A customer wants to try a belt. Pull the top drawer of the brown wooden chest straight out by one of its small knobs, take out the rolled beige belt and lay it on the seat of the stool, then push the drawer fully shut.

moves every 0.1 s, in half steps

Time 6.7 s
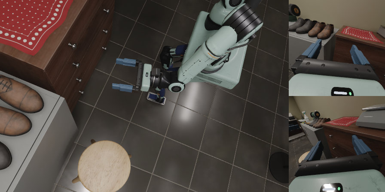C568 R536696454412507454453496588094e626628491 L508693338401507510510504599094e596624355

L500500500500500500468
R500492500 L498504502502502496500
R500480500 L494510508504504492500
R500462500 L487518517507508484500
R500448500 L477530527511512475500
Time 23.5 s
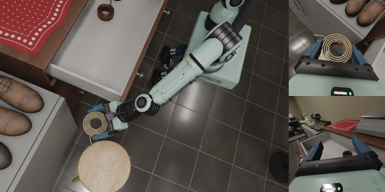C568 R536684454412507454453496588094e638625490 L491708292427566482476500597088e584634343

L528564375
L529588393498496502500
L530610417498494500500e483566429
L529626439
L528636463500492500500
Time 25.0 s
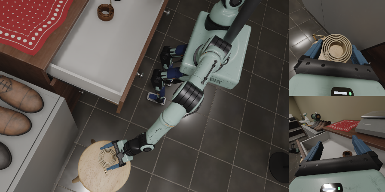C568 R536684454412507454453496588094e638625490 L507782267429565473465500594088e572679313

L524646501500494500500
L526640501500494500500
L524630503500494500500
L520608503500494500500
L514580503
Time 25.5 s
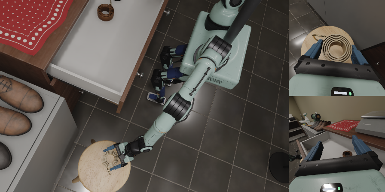C568 R536684454412507454453496588094e638625490 L512809267430565471462500592088e571703312

L510548502
hold
L502508500
hold
hold
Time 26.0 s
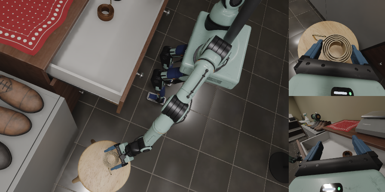C568 R536684454412507454453496588094e638625490 L513815267430565470461500592088e571709312

hold
L500512498
L500526496
L500546492
L500556490
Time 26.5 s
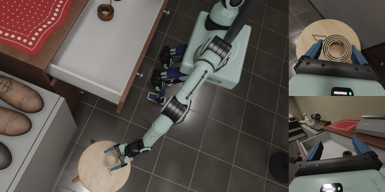C568 R536684454412507454453496588094e638625490 L512819266430565470461500592088e572713312

L502554492
L502544494
L502534496
L500528498
L500524498
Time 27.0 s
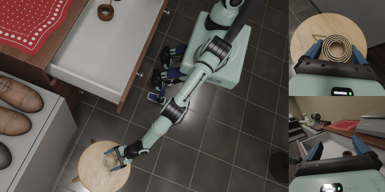C568 R536684454412507454453496588094e638625490 L513827265430565470461500592088e574723314

L500522500
hold
L500508500
hold
hold
hold
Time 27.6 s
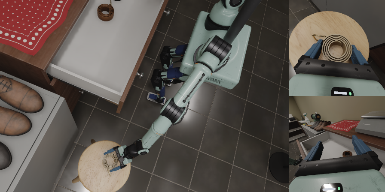C568 R536684454412507454453496588094e638625490 L513829265430565470461500592088e575727315

L500504500502500498510
hold
hold
L500500500500500500500
hold
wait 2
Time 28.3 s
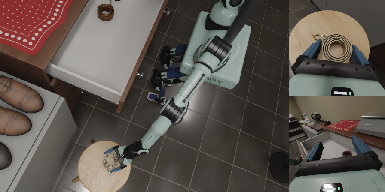C568 R536684454412507454453496588094e638625490 L513830265431566470461500592094e575727315

L510486506
L520470509
L537448516
L547430520
L551410522
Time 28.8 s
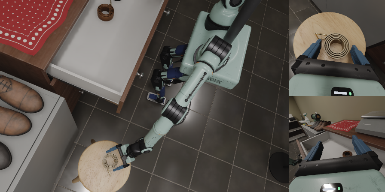C568 R536684454412507454453496588094e638625490 L517824267431566470461500592094e574717312

L547392522
L538378534500508500500
L528370549500518500500
L517374571500532500500
L510380590502542500500
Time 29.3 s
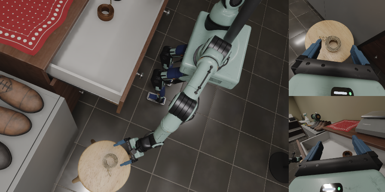C568 R536684454412507454453496588094e638625490 L524801274429566474467501594094e574691310

L505388604504548500500
L507390612506550500500
L511390616512548499500
L517388617516546499500
L525388617522544499500
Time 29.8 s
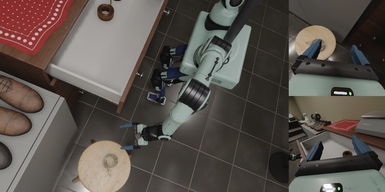C568 R536684454412507454453496588094e638625490 L526780295425566500497496600094e576669315

L531388617528540499500
L537388614532536497500
L541388614536534494500
L543388614538532494500
L541388614540530492500
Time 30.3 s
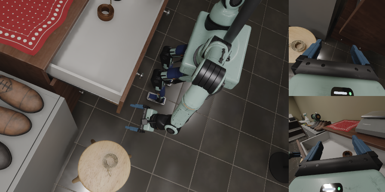C568 R536684454412507454453496588094e638625490 L533758317430564530520477595094e581650324

L525396615536528494500
L507410612532524495500
L488436595522518495500
L477460571514510497500
L478480541
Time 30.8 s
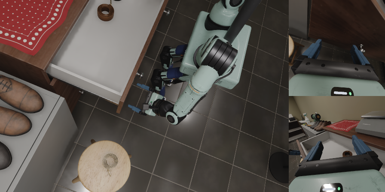C568 R536684454412507454453496588094e638625490 L534742336437559551531459586094e584639334

hold
L494498506
L498500502
hold
hold
L494500502
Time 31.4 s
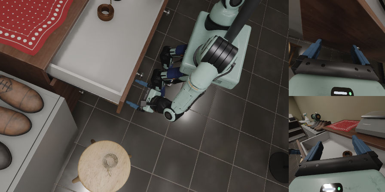C568 R536684454412507454453496588094e638625490 L532741339438558552532458585094e584638335

L490500504
L484500505
L482500507
L476500509
L467500514
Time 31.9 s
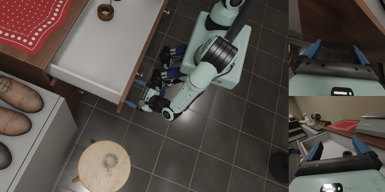C568 R537684454412507454453496588094e638625490 L531741340438558552532458585094e583638336

L443500523
L417500532
L392500541
L372500548
L358500552e460526500
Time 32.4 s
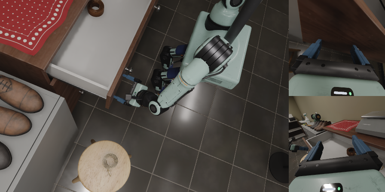C568 R537684454412507454453496588094e638625490 L515741345438559552532458585094e580640337

L352500555
L350500557
L350500557
L350500557
L350498557
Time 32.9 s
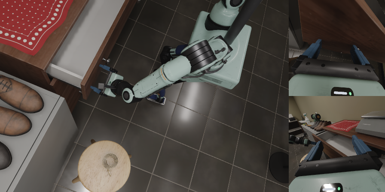C568 R537684454412507454453496588094e638625490 L489741355438559552532458585094e570647337

L350498559
L350498559
L354498557
L362498554
L382498547
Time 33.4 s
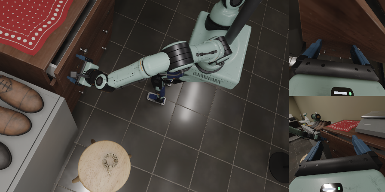C568 R537684454412507454453496588094e638625490 L463741365438559553532458585094e557658342

L404498538
L429498529
L449498522
L463498518
L471498513
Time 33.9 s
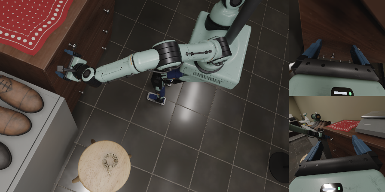C568 R537684454412507454453496588094e638625490 L452741369438559553532458585094e550665347

L476498511
hold
hold
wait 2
L492496506
L508494500
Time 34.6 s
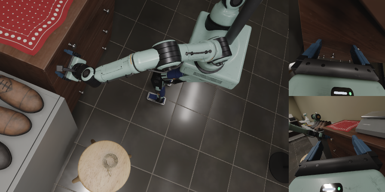C568 R537684454412507454453496588094e638625490 L452741369439559553532458585094e550666347

L534488488
L565480475
L592472458
L606462449
L604460449
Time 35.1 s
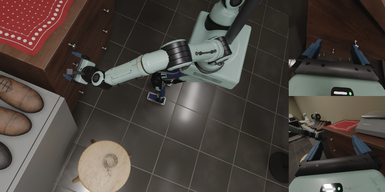C568 R536684454412507454453496588094e638625490 L463737364437558552532458585094e558656343

L598462454
L580468462
L561476471
L537484482
hold
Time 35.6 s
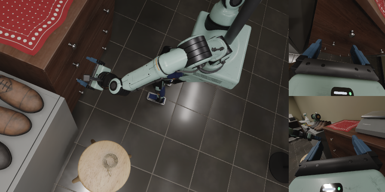C568 R536684454412507454453496588094e638625490 L478731357437558552532458585094e568646341

hold
hold
hold
hold
hold
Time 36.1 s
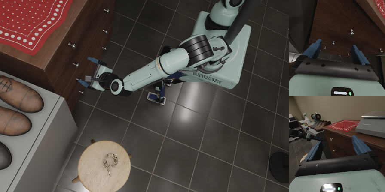C568 R536684454412507454453496588094e638625490 L479731356438558552532458585094e569645341

hold
hold
hold
hold
hold
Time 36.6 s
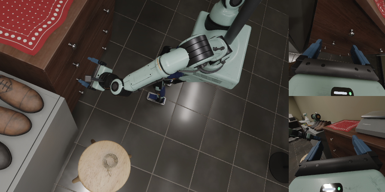C568 R536684454412507454453496588094e638625490 L479731356438558552532458585094e569646341

done
